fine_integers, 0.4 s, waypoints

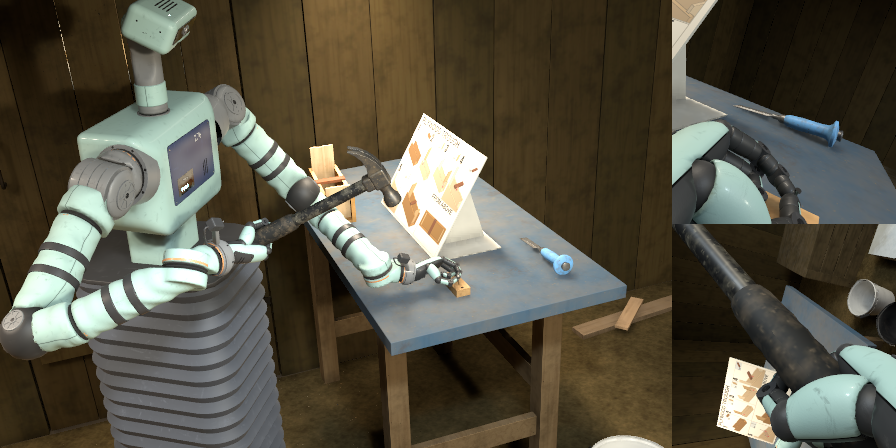R 322 -199 378, -11 94 31, 71 30 -64, 0, tips 33 55 80, 18 29 63, -2 28 60. L 607 249 32, 90 -20 -38, -26 -96 -13, 0, tips 14 -33 91, 17 -42 92, 5 -37 56. Base. Camera 900 -1387 973, -31 85 -42, 95 31 -8
32235,-19890,37818,-11376,-5865,-6145,0,3275,5526,7986,1785,2927,6251,-180,2848,5987,60730,24853,3243,25305,-4541,17295,0,1449,-3282,9090,1683,-4193,9157,520,-3698,5640,0,0,0

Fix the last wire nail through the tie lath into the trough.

32110,-19814,37952,-11300,-6168,-6352,0,2978,6246,7520,1742,2754,5312,-270,3031,5123,60711,24891,5553,25268,-4642,17255,19,1637,-4153,8596,1733,-3599,8761,520,-3682,5571,-1,-6,-3
